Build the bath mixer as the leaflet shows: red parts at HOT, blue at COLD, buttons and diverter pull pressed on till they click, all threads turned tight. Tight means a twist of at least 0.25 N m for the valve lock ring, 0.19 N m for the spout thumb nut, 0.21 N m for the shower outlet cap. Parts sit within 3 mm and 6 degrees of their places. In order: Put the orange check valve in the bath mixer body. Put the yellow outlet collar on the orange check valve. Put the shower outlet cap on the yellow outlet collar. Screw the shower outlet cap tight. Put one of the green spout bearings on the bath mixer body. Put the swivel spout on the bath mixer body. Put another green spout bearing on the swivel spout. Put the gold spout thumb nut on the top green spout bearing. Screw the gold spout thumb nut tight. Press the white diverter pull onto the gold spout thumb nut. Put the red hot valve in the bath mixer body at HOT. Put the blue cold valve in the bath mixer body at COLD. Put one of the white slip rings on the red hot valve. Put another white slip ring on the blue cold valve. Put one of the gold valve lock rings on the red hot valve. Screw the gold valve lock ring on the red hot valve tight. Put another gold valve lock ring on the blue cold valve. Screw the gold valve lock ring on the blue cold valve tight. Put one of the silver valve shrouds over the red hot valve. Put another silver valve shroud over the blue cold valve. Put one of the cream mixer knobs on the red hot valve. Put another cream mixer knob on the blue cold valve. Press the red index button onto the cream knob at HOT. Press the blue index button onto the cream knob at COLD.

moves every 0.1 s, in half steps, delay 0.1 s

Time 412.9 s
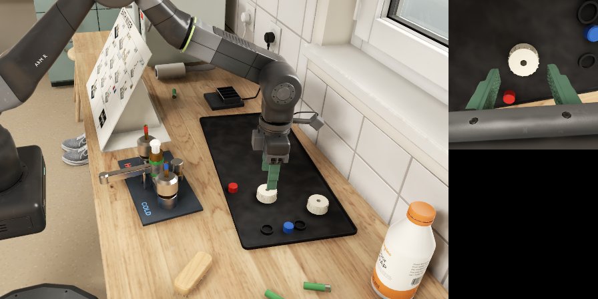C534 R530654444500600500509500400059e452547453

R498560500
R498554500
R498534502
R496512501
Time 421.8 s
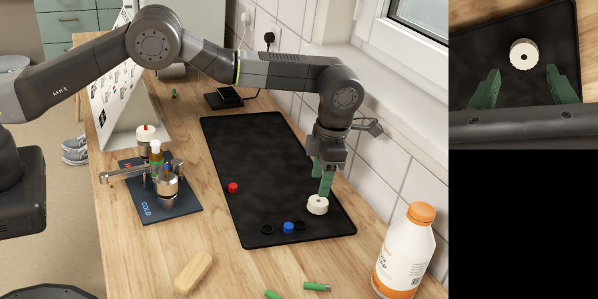C534 R558651436499600500503500400058e468573449

hold
hold
hold
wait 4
R496498501
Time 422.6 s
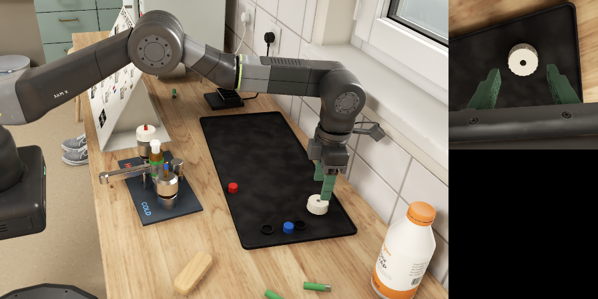C534 R559652435500600500503500400058e469575449

hold
hold
R498514502
R498534502
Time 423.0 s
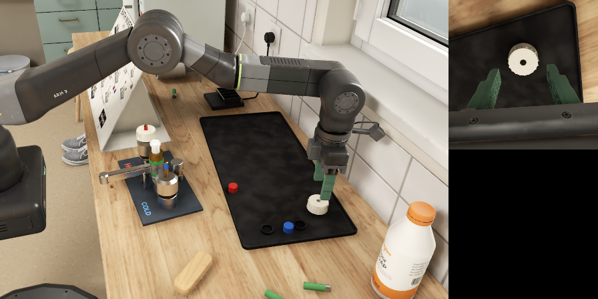C534 R559652435500600500503500400058e469575449

R496554501
R496560501
R498546502
R498522502
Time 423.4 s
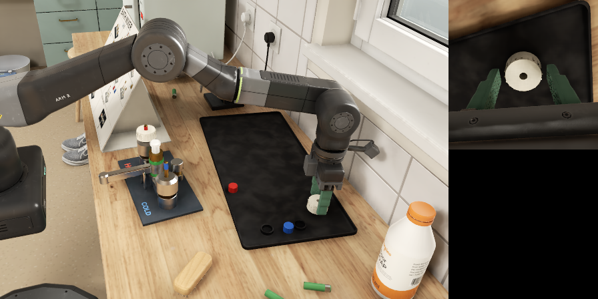C534 R559664435499600500503500400058e470579449

R498506502
R496500501
hold
R498496500500500500460
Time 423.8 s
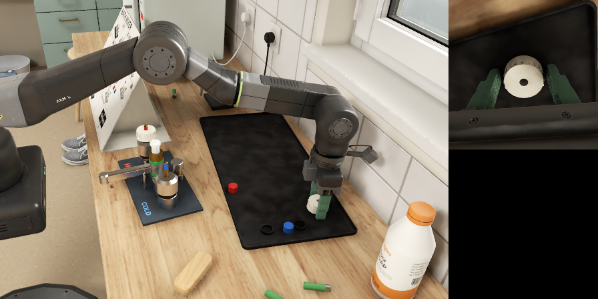C534 R559666436500600500503500400058e471581449

R498498500500500500460
R498498502500500498460
R498498502498500498460
R498498502498500500490
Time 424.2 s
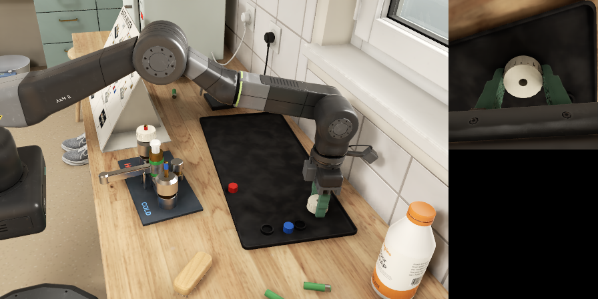C534 R559666435500600500503500400044e470580449

R498498502500500500490
R496498501500500500490
hold
hold
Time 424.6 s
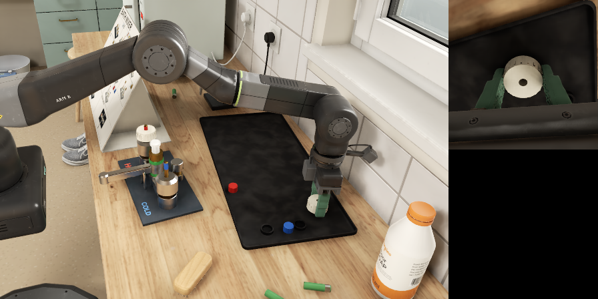C534 R559666435500600500503500400044e470580449

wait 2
R498480502
R492460501
R472442499
R445438499
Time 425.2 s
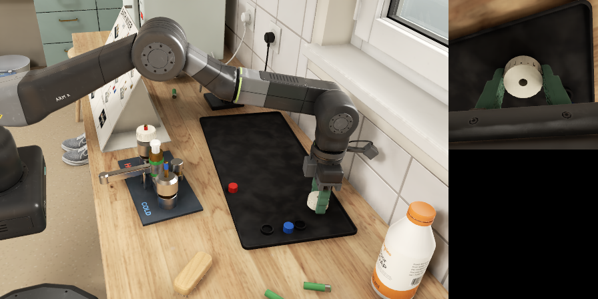C534 R558662436500600500503500400044e469578450

R421442501
R402452502
R396460501
R394462501
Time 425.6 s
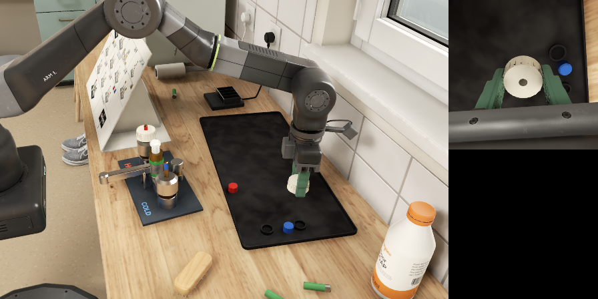C534 R543650435501600500503500400044e458555449

R394464501
R394464501
R394464501500498502500
R394462501
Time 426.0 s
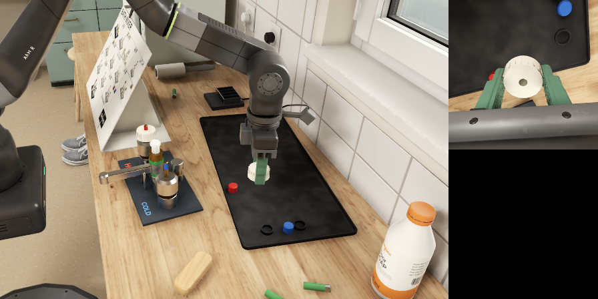C534 R520643435501600500503500400044e441536449

R394462501
R394462501
R394464501
R397464499
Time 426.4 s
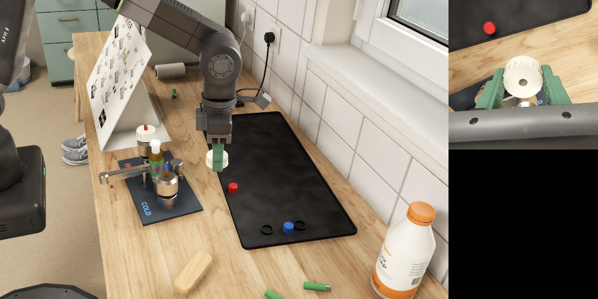C534 R497635435500600500504500400044e423522449

R405470501
R419478501
R443494501
R465510500
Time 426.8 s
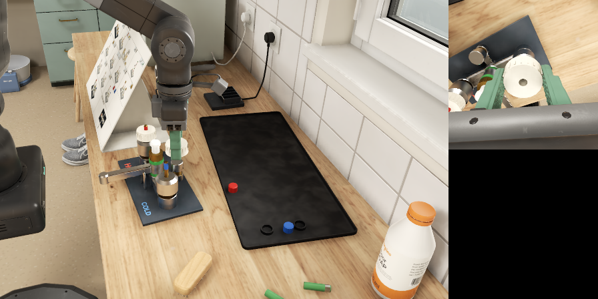C534 R475629435500600500504500400044e403513448

R484512499
R496502499500498500500
hold
hold
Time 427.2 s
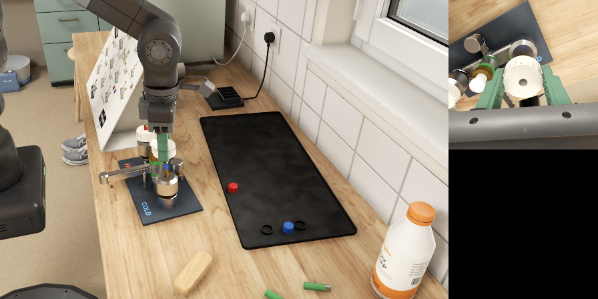C534 R473631435500600500504500400044e403513448

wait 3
R500500500
hold
R498500500
hold
hold
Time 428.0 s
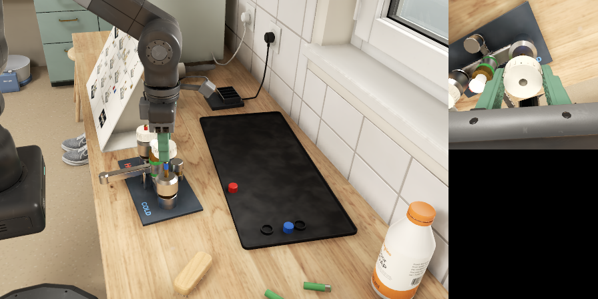C534 R473631435500600500505500400044e403513448

R498506500
R498512500
R498516502
R500516502
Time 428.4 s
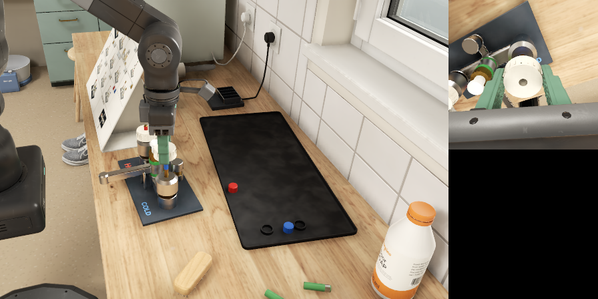C534 R473632435500600500505500400044e404513448

R500516500
R498518500
R498522500
R498528502
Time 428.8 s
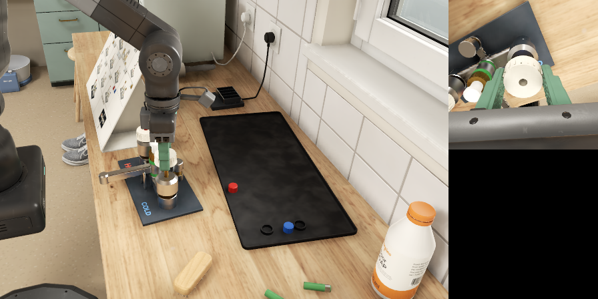C534 R473637435500600500505500400044e407514448

R498530500
R498530500
R498522500
R498512502
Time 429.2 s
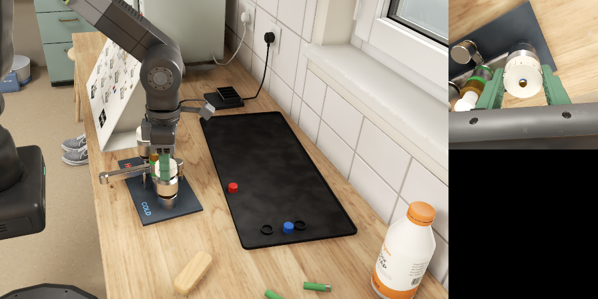C534 R473643435500600500505500400044e412516449

R498504502
hold
hold
R498500500500500500513
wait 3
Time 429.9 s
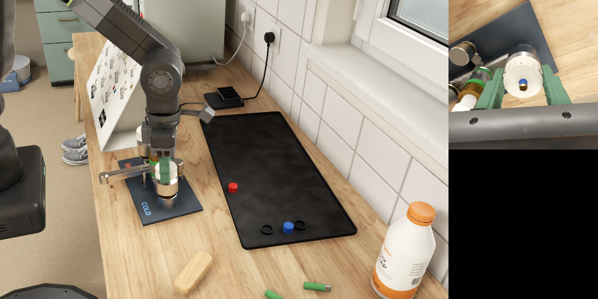C534 R473645435500600500505500400052e413517449

hold
hold
R498490500
R498474500
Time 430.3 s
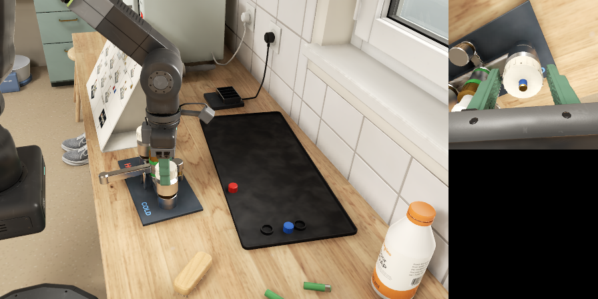C534 R473644435500600500505500400057e412517449

R507458505
R522448512500498500500
R545462522500494500475
R570490530500490500500
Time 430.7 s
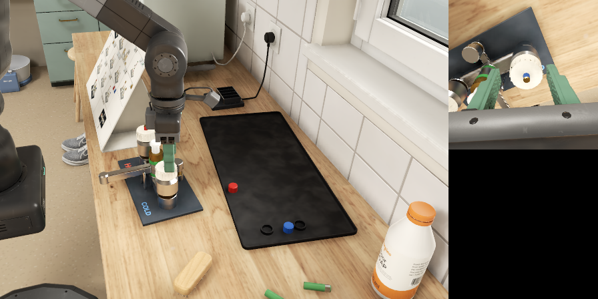C534 R478635437500600500507500400057e410515449

R585514536500488500500
R589524539500488500500
R585530536502488498500
R581538536502488498500
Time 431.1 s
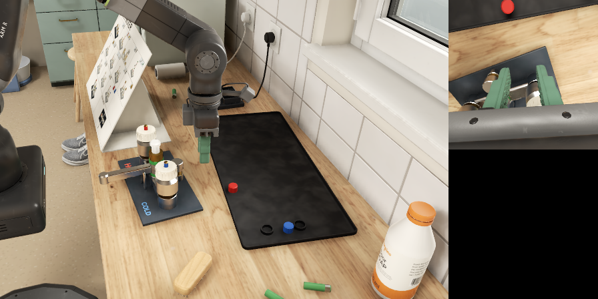C534 R495639444499600500514500401032e421521452

R568548529500490498500
R551554523500492498500
R532550513
R515542507500498498500
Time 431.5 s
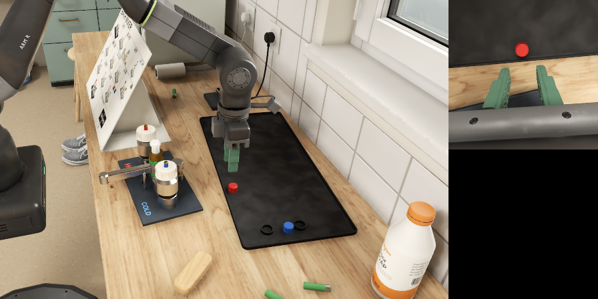C534 R509650450500600500521500402032e436531456

R504526503
R498510502
hold
hold
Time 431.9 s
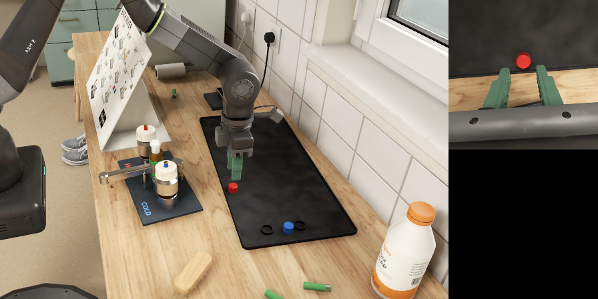C534 R510655451500600500522500402032e440535457

R498516500
R498534500
R498546500
R498546500
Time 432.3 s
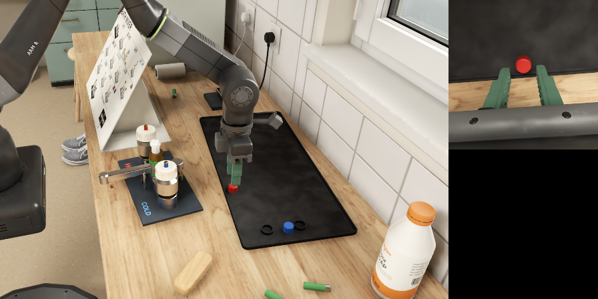C534 R510660451500600500522500402032e442537457

R498534500
R498518500
R498506500
hold
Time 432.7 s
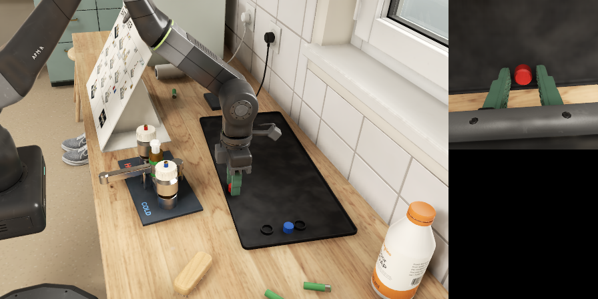C534 R510666450500600500522500402032e446541458

hold
R498498502500500500468
hold
hold
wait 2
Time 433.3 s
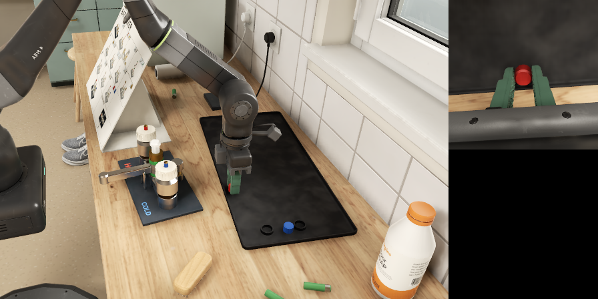C534 R510666451500600500522500402021e446541458

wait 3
R498480500
R496460501
R485438504500498500500
R474424510500496500500
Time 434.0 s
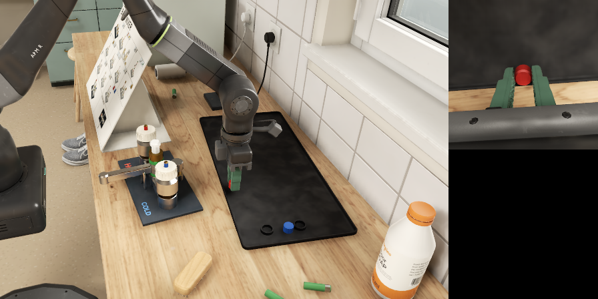C534 R510662451500600500522500402021e444539457

R455420517500494500500
R435426526500492500500
R418438531500490502500
R409450536500490502500
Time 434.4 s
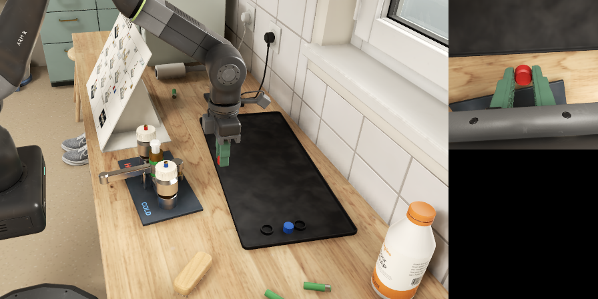C534 R501646454501600500526500403021e430527458

R405464537500490502500
R403470537500488500500
R400474538500488500500
R401474536500488500500
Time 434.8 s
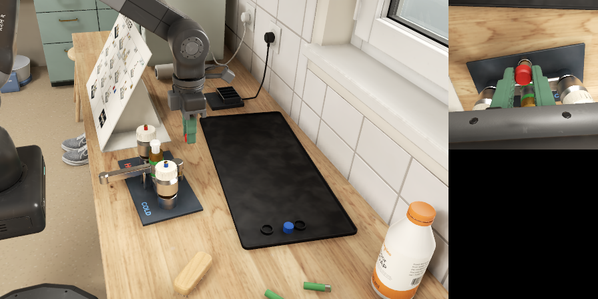C534 R478637463501600500535499406021e407515459

R411478534500490502500
R424480528502490502500
R442484521502492502500
R459488516
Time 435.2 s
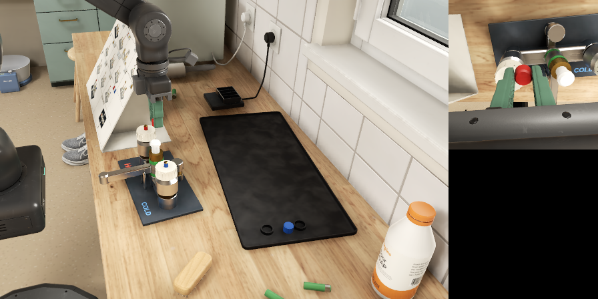C534 R462633469501600500542500409021e395511458

R478496509500498500500
hold
hold
hold
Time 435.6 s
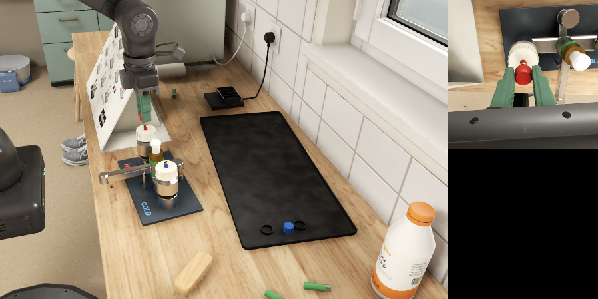C534 R457631471500600500544500410021e390510457

R500504500
R500512500
R500516500
R498516500
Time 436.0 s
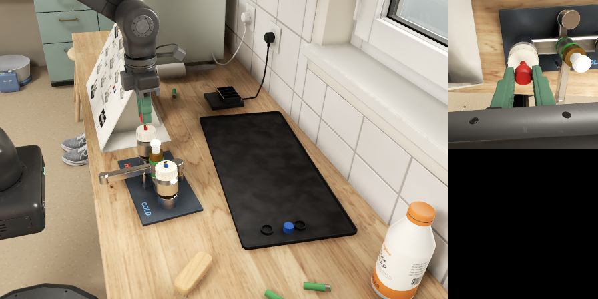C534 R457633472500600500544500410021e391510458

R498516500
R498518498
R500518500
R500518500
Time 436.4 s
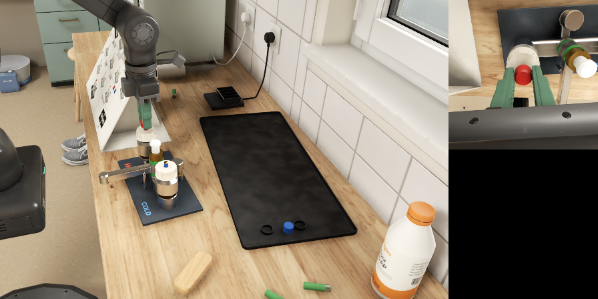C534 R457636471500600500544500410021e394511459

R498516500
R498514500
hold
R498512500
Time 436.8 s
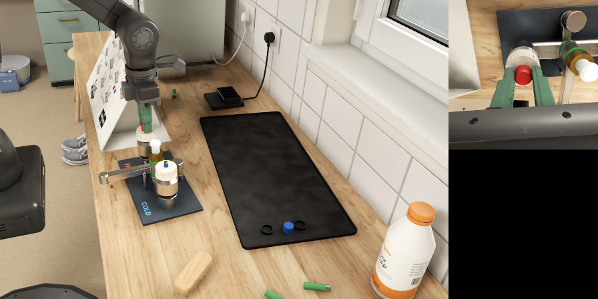C534 R457638471501600500544500410021e395511460

R498502500
R498494500
R498492500
hold
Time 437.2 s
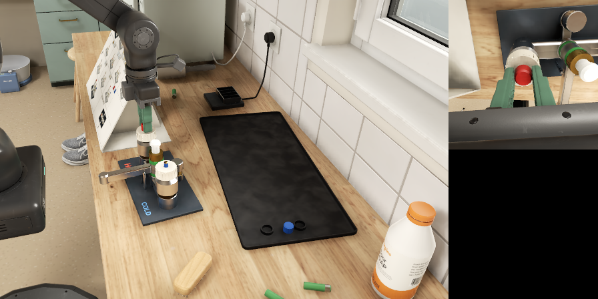C534 R457638471500600500544500410021e395511460

hold
R498492500500500500511
hold
hold
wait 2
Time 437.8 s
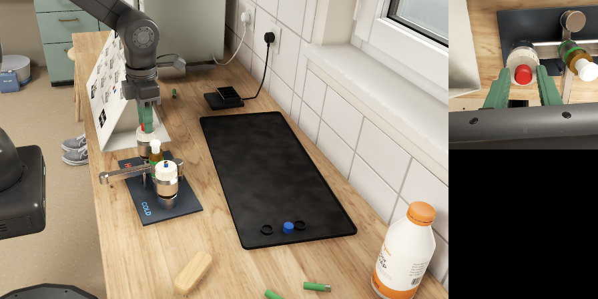C534 R457637472501600500544500410032e394511459

hold
R500490498
R502474498
R516466488500502500500
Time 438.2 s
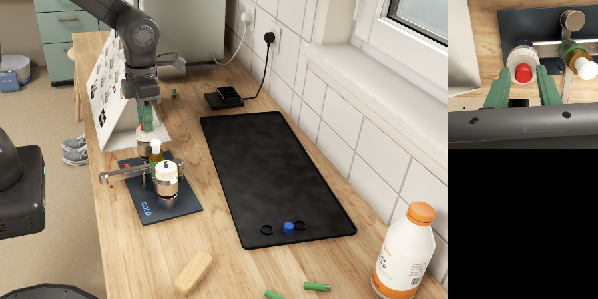C534 R457636471500600500544500410032e393510459

R539470472500504500500
R564486458500506502500
R579508450500506502500
R584522445500506500500
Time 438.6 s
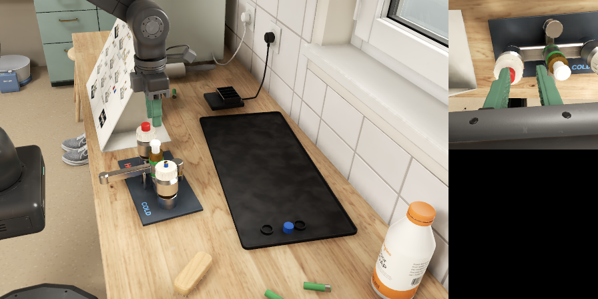C534 R465631466500600500541500409032e396511457

R584526443500508498500
R584528445498508498500
R584528445498506498500
R584526445500506500500
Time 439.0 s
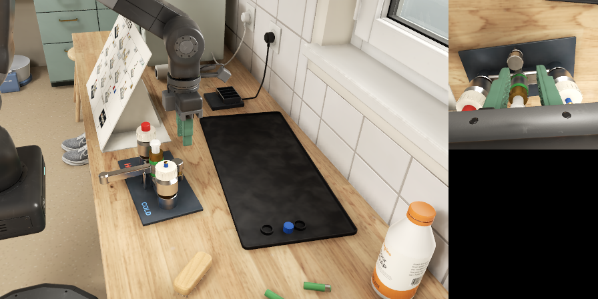C534 R486637453500600500536500407032e418519455

R584526445500508500500
R584528445498508498500
R582526445498508498500
R582526445500508498500
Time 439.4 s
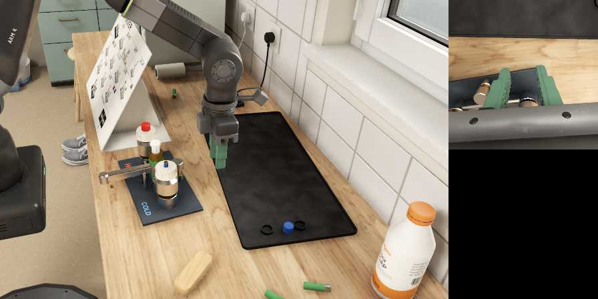C534 R503642442499600500531500405032e430527452

R582526447500506498500
R584526447498506500500
R584526447498508500500
R577526448500508498500
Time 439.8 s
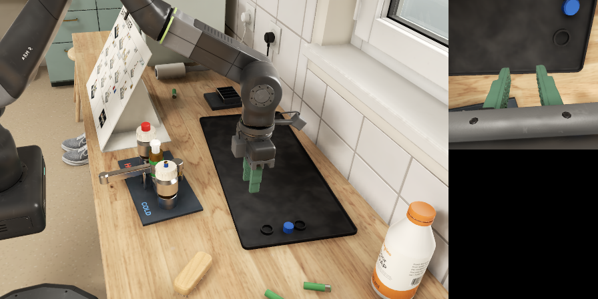C534 R521648430499600500526500404032e445539447

R568522455500506498500
R555516464500504498500
R538510476
R523504484498502498500
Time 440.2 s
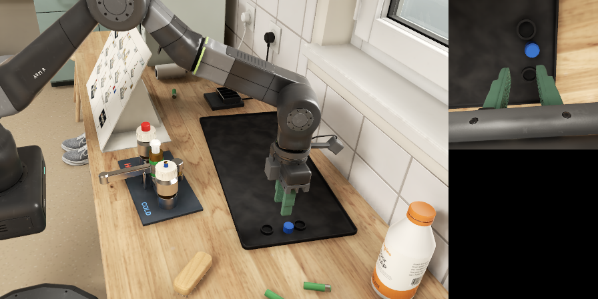C534 R537654420499600501522501402032e457553441

hold
hold
R498498502500500500500
hold
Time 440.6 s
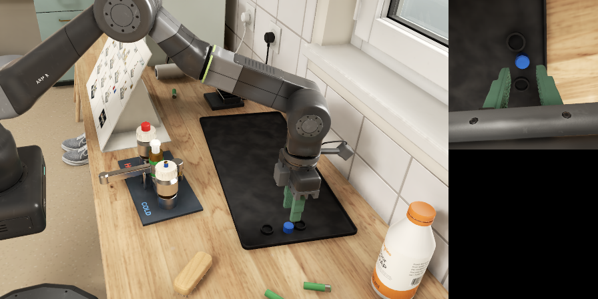C534 R540654418500600500521500402032e459556440

R498500502
hold
hold
R495498503
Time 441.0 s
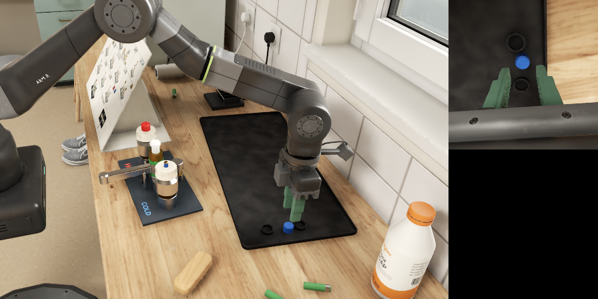C534 R540655418500600500521500402032e459557440

hold
hold
hold
R498514502
R498532502
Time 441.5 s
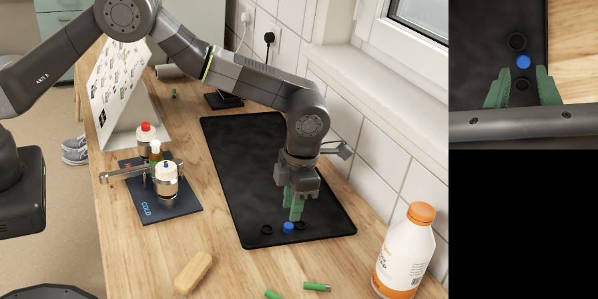C534 R540655418500600500521500402032e459556440

R498546502
R498544502
R496532501
R498518502
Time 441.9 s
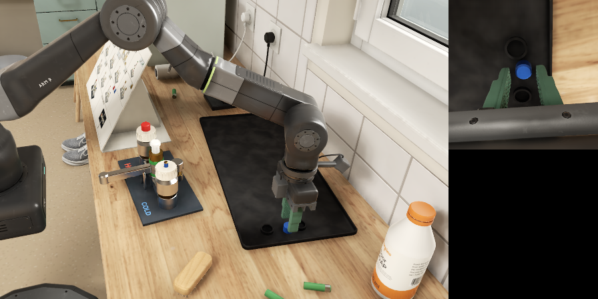C534 R540664418500600500521500402032e461561440

hold
hold
R498498500500500500468
hold
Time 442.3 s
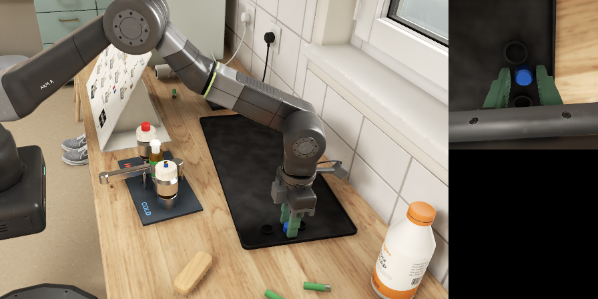C534 R540666418500600500521500402032e462562440

hold
hold
hold
hold
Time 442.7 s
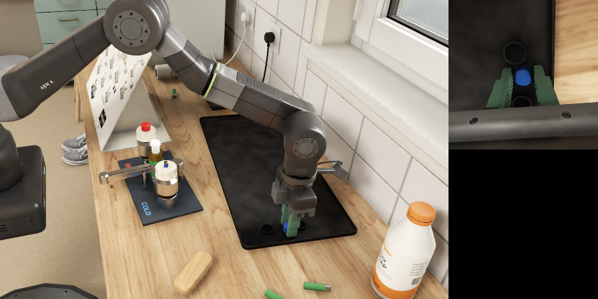C534 R540666418500600500521500402021e462562440

hold
hold
R496480501
R493460503
R481440505
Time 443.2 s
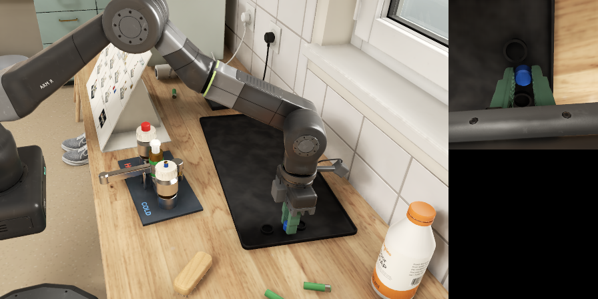C534 R540664418500600500521500402021e462561440

R466430509500502500500
R443428515500504500500
R424436520500506500500
R413448524500508500500
